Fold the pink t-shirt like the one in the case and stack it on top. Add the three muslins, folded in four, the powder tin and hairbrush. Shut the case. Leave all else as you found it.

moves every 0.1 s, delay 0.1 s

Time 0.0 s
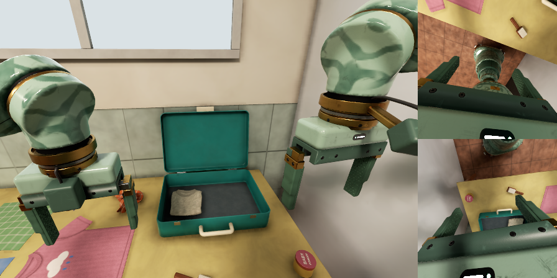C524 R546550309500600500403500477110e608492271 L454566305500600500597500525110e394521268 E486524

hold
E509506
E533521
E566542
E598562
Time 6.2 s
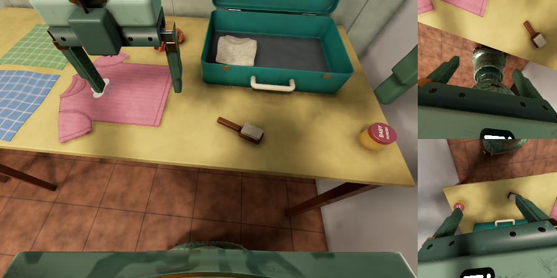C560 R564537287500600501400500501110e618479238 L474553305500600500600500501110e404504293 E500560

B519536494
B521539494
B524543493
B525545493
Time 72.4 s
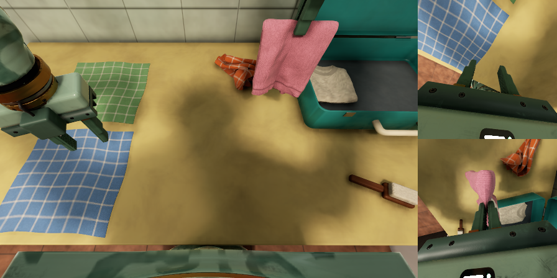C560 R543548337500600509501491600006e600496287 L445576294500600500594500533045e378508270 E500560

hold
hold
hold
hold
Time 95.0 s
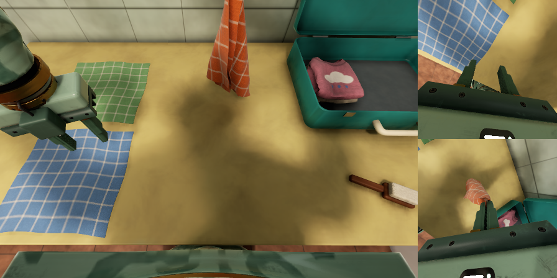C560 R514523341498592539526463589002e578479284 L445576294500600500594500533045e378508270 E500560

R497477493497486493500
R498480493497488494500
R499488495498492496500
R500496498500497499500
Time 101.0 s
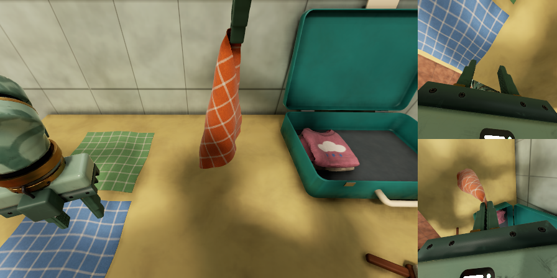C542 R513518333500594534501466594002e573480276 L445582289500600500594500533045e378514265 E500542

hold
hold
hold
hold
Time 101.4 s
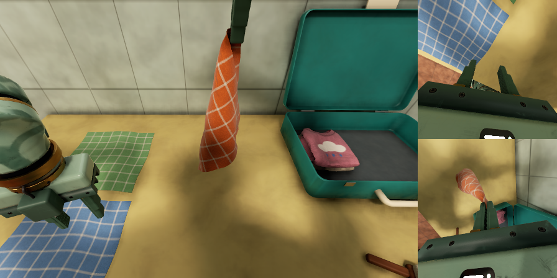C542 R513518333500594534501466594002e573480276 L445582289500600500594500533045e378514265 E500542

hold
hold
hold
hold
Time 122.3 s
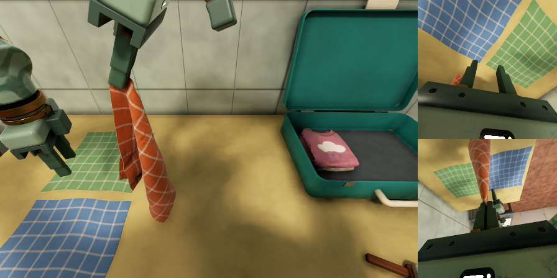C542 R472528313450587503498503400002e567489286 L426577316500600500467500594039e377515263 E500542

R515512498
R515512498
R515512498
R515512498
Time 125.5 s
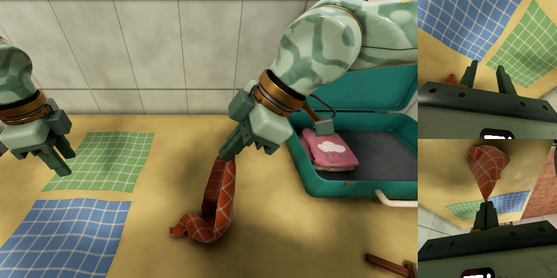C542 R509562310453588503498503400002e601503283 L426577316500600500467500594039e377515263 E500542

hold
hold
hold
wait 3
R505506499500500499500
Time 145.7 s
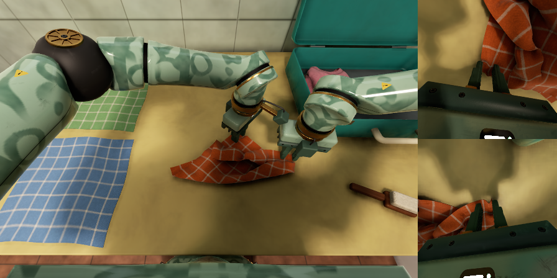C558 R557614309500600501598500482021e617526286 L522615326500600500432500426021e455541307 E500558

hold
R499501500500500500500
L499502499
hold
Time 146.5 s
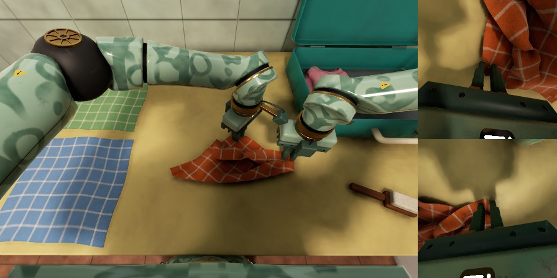C558 R556614309500600500598500482012e616526286 L522615325500600500433500426013e455541307 E500558

hold
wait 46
R500501500500500500497 L499502500499500500496
hold
R499501500 L499502499
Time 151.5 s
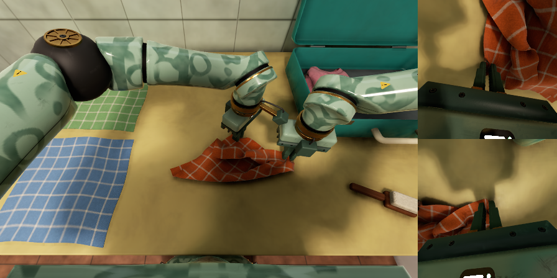C558 R556614309500600500598500482009e616526286 L522615325500600500433500426008e455541308 E500558

hold
hold
R500501500500500500497 L499502500500500500497
hold
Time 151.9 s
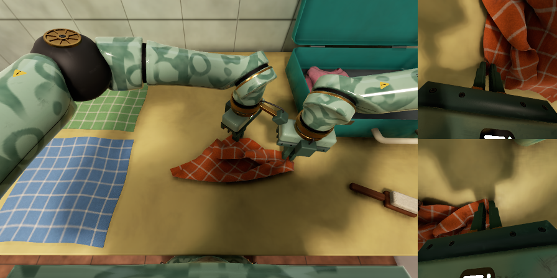C558 R556614309500600500598500482003e616526286 L522615325500600500433500426002e454541308 E500558

R499501500500500500505 L498502499500500500504
R499501500500500500495 L498502499500500500495
hold
hold
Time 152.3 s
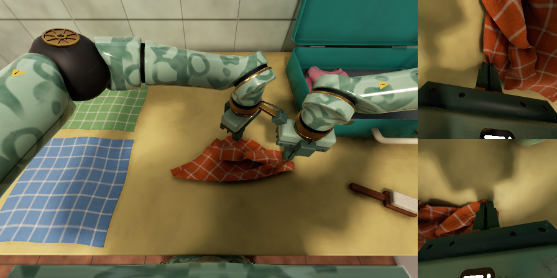C558 R556614309500600500598500482002e616526286 L521615325500600500432500426002e454541308 E500558

hold
hold
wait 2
R500494500500502500500 L499494499
R500486500500504500500 L498486500500499500500
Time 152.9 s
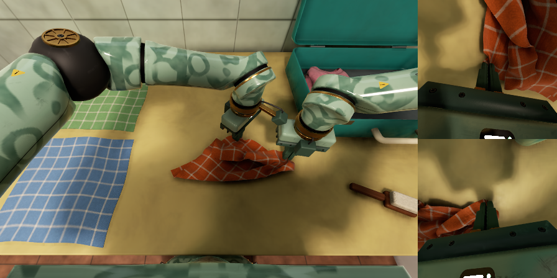C558 R556613309500600501598500481002e616525286 L521614325500600500432500426002e454541308 E500558

R500482500500505500500 L498482500500498500500
R499482500500505500500 L498482499
R499482501499506499500 L498482500500499501500
R499482502500506499500 L498482501500498500500
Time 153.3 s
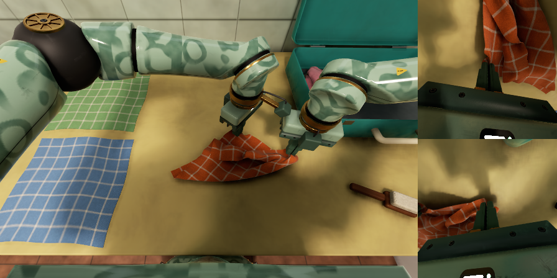C558 R556605310500600500596500472002e617522284 L520606325500600500434500425002e452536308 E500558

R499482502500507500500 L497482501500497500500
R499482502500509500500 L495481501500496500500
R499482504500511500500 L494481502500495500500
R498482506500513500500 L491481503500495500500
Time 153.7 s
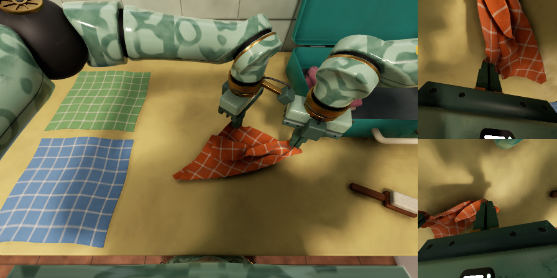C558 R555597311500600500592500460002e618519283 L519598326500600500439500421002e450531308 E500558

R496481508500513500500e494489502 L488482505499494500500
R495481509500513499500 L486481505499494500500
R495482511500513499500 L484481506500494501500
R494481512500513500500 L483481507500494501500
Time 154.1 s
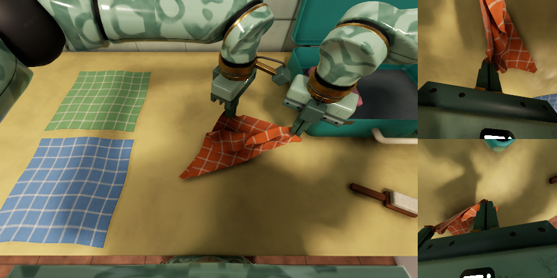C558 R553588315500600500581500442002e615514284 L513589328500600500446500416002e444525308 E500558

R494481512500513500500 L483482507500494500500
R493482513500513500500 L482481508500494500500
R493482514500513500500 L481481508500494500500
R493482514500512500500 L481482509500494500500
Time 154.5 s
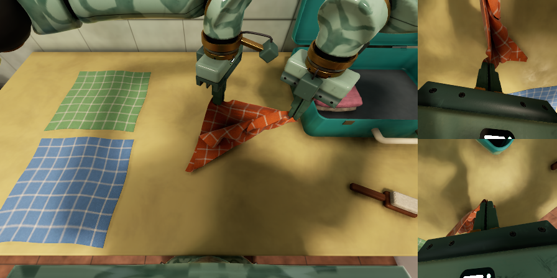C558 R550580321500600500568500427002e612511286 L505581332500600500454500411002e437521307 E500558

R493481514501512500500 L481482509500493501500
R494482513500513500500 L483482508500493501500
R494483513500513500500 L485483507500494500500
R494483513500512500500 L485483508500494500500
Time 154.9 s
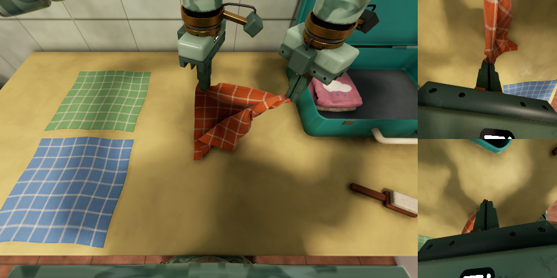C558 R548573327500600500555500416002e608508287 L498574335500600500463500407002e433517306 E500558

R494483513501511499500 L486483508500494500500
R494484513501510499500 L487483508500494501500
R494484513500509500500 L487483509500494501500
R494484513500509500500 L487484509500494500500
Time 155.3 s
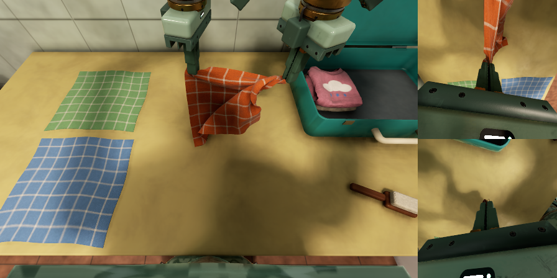C558 R545565334500600500539500408002e602504290 L491566340500600500472500404002e428512304 E500558

R494484513500509500500 L486484509500494500500
R494484514500509499500 L486484509500494501500
R495484514500509499500 L487484510500493501500
R495485514501509499500 L487485510500493501500
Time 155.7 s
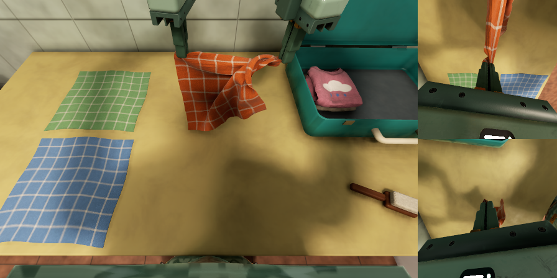C558 R541557340500600500526500403002e596501292 L486559344501600499482499402002e427508303 E500558

R494485514501510499500 L487485510501494501500
R494485514500510499500 L487485510501494501500
R494485515500509500500 L487485511500494501500
R494486516501509500500 L488485511500494501500
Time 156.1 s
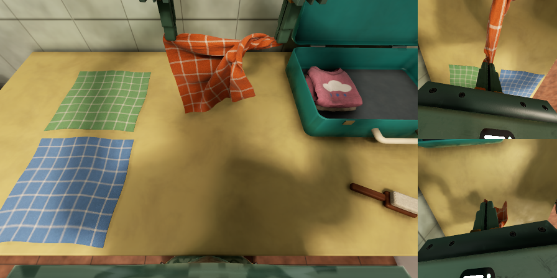C558 R538551347499600500511500401002e588499295 L480552349500600499491500400001e427505302 E500558

R495486516501509499500 L488486511500494501500
R495487515500509499500 L488487510500494501500
R498492509 L492492506501496501500
R501498503
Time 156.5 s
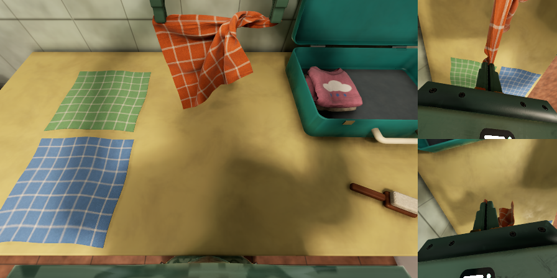C558 R535546352499600499500499400002e581498296 L477547353501600500499500400001e428503301 E500558

hold
hold
hold
hold
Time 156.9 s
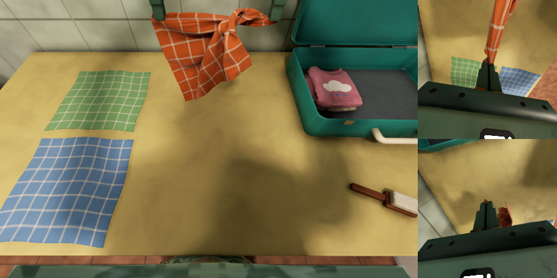C558 R535546353499600500500500400002e580498297 L477547353500600500499500400001e428502301 E500558

hold
hold
hold
hold
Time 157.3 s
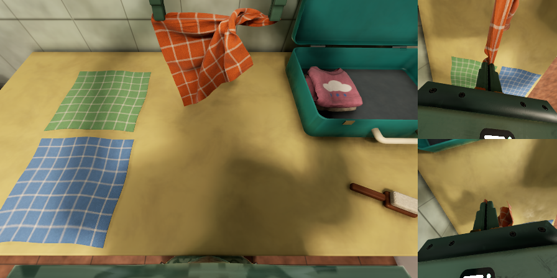C558 R535546353499600500500500400002e580498296 L477547353500600500499500400001e428502301 E500558

hold
hold
R499500500 L502500500
R496500500 L505500500
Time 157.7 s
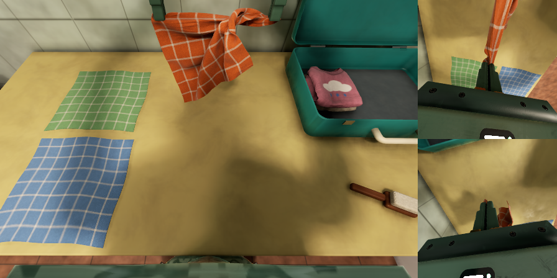C558 R534546353499600500500500400002e580498297 L477546353500600500499500400001e428502301 E500558

hold
R499500499 L501500499500500500500
L501500499
hold
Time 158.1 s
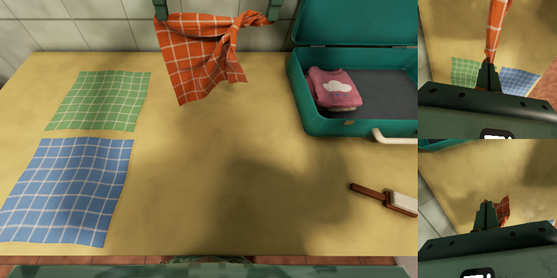C558 R534546353500600500500500400002e579497297 L478547353500600500499500400001e429503301 E500558

hold
hold
E500492
E500472
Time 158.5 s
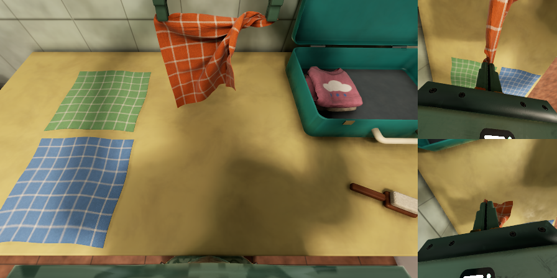C558 R534546353500600500500500400002e579498297 L478547353500600500499500400001e429503301 E500558

E500454
E500452
hold
hold
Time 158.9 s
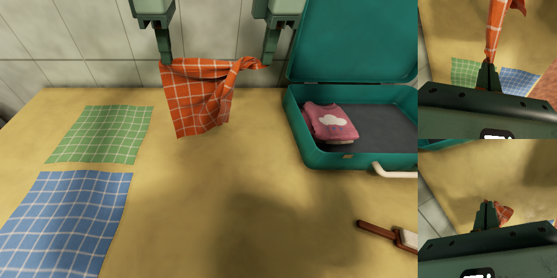C547 R534549350500600500500500400002e579501294 L478550350500600500499500400001e429506298 E500547

hold
hold
hold
hold
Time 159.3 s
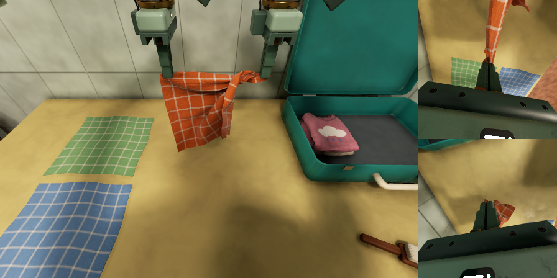C546 R534549350500600500500500400002e579501294 L478550350500600500499500400001e429506298 E500546

hold
hold
hold
hold
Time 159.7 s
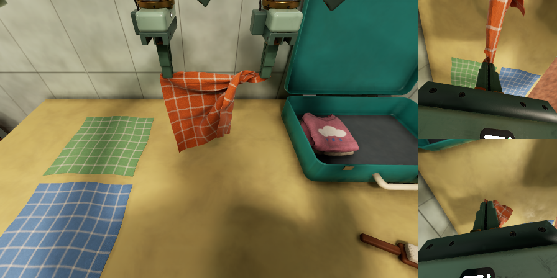C546 R534549350500600500500500400002e579501294 L478550350500600500499500400001e429506298 E500546

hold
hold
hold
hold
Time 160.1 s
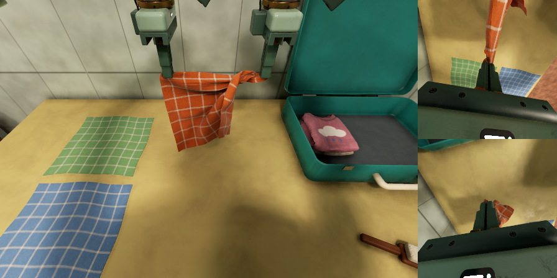C546 R534549350500600500500500400002e579501294 L478550350500600500499500400001e429506298 E500546

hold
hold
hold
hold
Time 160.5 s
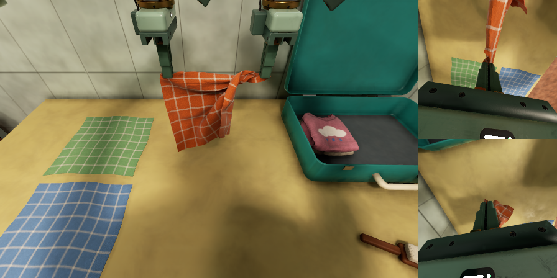C546 R534549350500600500500500400002e579501294 L478550350500600500499500400001e429506298 E500546

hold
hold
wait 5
R499499498500493500500 L501499499500502500500
R497499496500485500500 L501499500500504500500
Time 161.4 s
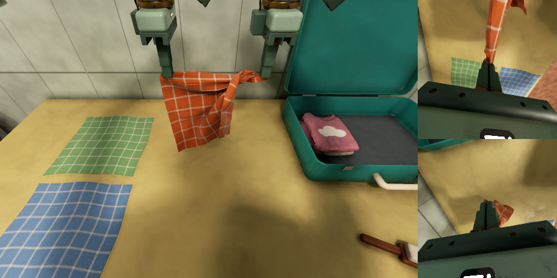C546 R534549350500600500501500400002e579501294 L478550350500600500499500400001e429506298 E500546

R495499495500483500500 L501499500500504500500
R495499495500483500500 L502499500500504500500
R495499494500482500500 L502499500500504500500
R496498494500482500500 L502499500500504500500
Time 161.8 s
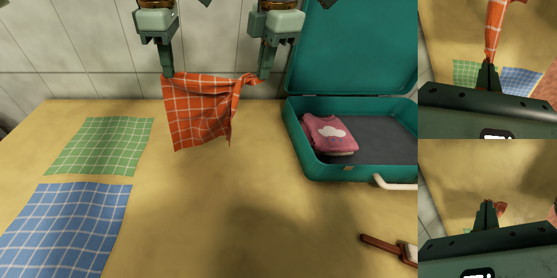C546 R532549348500600500524500403002e579501294 L479550350500600500493500400001e430506298 E500546

R496498495500482500500 L502498500501504500500
R495499495500482500500 L502498499501505500500
R495500494500482500500 L501499499500505500500
R496500494500482500500 L501499500500504500500
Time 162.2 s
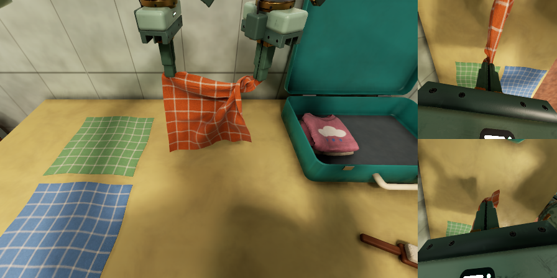C546 R529549346500600500553500415002e579500293 L480550351500600500485500401001e431506298 E500546

R496499494500483500500 L502499500500504500500
R496499494500483500500 L502499500500505500500
R496499494500482500500 L501499500500505500500
R496499494500482500500 L501499500500504500500
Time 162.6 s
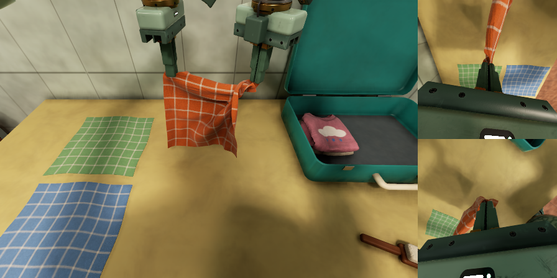C546 R528549343500600500574500433002e579499293 L480550351500600500478500402001e432506298 E500546

R495499494500482500500 L501499500500504500500
R495499494500482501500 L500499500501505500500
R496499494499482501500 L500500500501505500500
R496499494499482500500 L501499499500504500500
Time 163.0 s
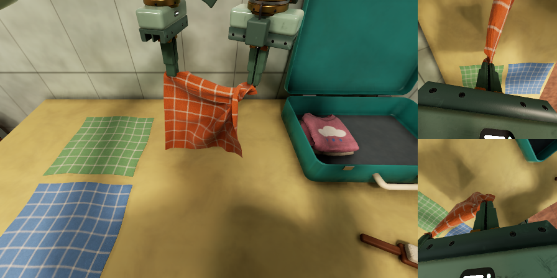C546 R526549341500600501588500453002e579499292 L481550351500600500472500404001e433506298 E500546

R496499494500483500500 L501499499500504500500
R496499494500483500500 L500499500500505500500
R496499493500482500500 L500500500500506500500
R496500493500482500500 L500500499500506500500
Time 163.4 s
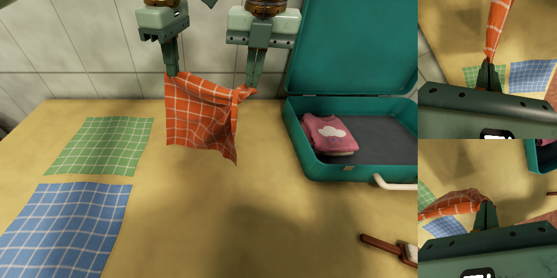C546 R524549339500600500598500482002e579498292 L481550351500600500464500407001e433506298 E500546

R496500493500483500500 L500499499500507500500
R496499493500482500500 L500499500500507500500
R496499493500482500500 L500499499500507500500
R497499492500483500500 L500500499500507500500
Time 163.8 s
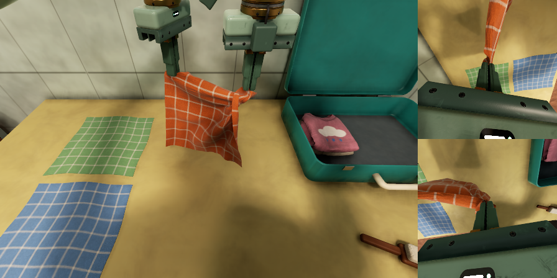C546 R522549336500600500600500507002e579498292 L481550352500600500456500410001e433505298 E500546

R497499492500482500500 L500499500500507500500
R497499492500482500500 L500499499500507500500
R497500492499482500500 L500499499500507500500
R496500492499482500500 L500500499500507500500
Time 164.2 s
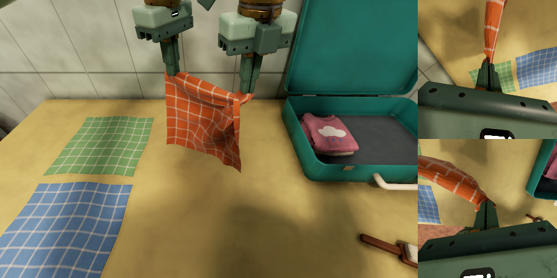C546 R521549333500600501594500534002e580497291 L481550351500600500447500415001e433505298 E500546

R496500492500482501500 L500500500501507500500
R497499492500483501500 L500499500501507500500
R497499492500483500500 L500499499500507500500
R497499492500482500500 L500499499500507500500
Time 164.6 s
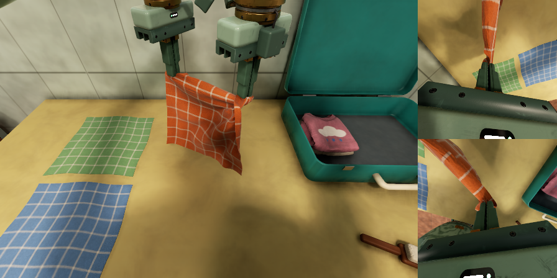C546 R519549329499600500579500561002e580497291 L481550352500600500437500423001e433505298 E500546

R496499492500482500500 L500499500500507500500
R496499492500482500500 L500499500500507500500
R496500492500482500500 L500500499500507500500
R496499492499482500500 L500500499500507500500
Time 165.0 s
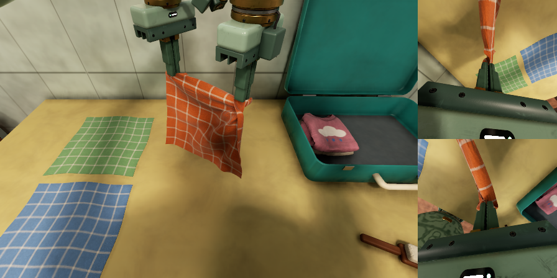C546 R517549326500600500559500581002e580496291 L481550352500600500429500430001e434505298 E500546

R496499492499483500500 L500499500500507500500
R496500492500483500500 L500499500501507500500
R495500492500482500500 L500499499501507500500
R495499493500482500500 L499499499500507500500
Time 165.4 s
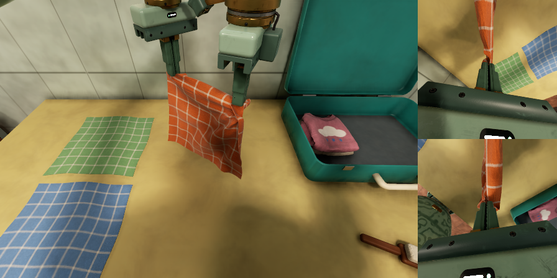C546 R516549323500600500539500592002e580496290 L481550352500600500422500437001e434505298 E500546

R495499493500482500500 L499500500500506500500
R495499494500482500500 L500500500501506500500
R494499494500482500500 L500499500501507500500
R493500494500483500500 L500499500501507500500
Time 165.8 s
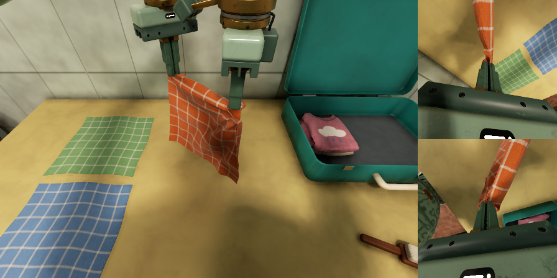C546 R513549320500600500508500600002e579495290 L481550352500600501416500446001e433505298 E500546

R493500495500483500500 L500499500501506500500
R493499495500482500500 L500499500501506500500
R492499495500482500500 L500499500501506500500
R492500495500483500500 L500500500501506500500
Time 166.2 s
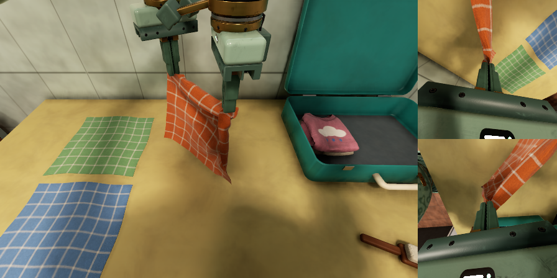C546 R510549318500600500484500599002e577495291 L481550352500600502411501454001e433504298 E500546

R492500495499482501500 L500500500501507501500
R492500495499482501500 L500499500501507501500
R491499495500483500500 L500499500502506500500
R490499495500482500500 L500500500502506500500
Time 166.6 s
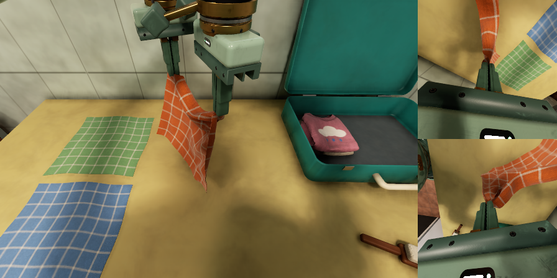C546 R506549316499600499455500589002e573495291 L481550353499600504407500464001e432504297 E500546

R490499495500482500500 L500500500501506500500
R490500495500482500500 L500499500501506500500
R489500495500482500500 L500499500501507500500
R489500494500482500500 L500499500501507500500
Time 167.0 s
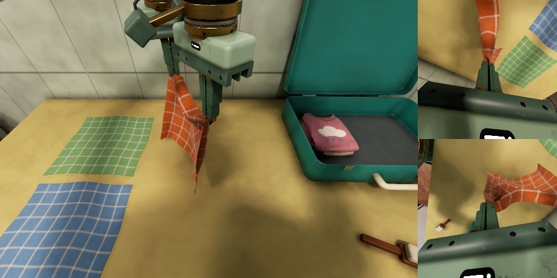C546 R501549314500600499432500573002e569495292 L481550353499600506404501473001e432504297 E500546

R489500494500482500500 L500500500501506500500
R489500494500483500500 L500500500501506500500
R488500493500483500500 L500500501501506500500
R487500493500482501500 L500499501501506500500
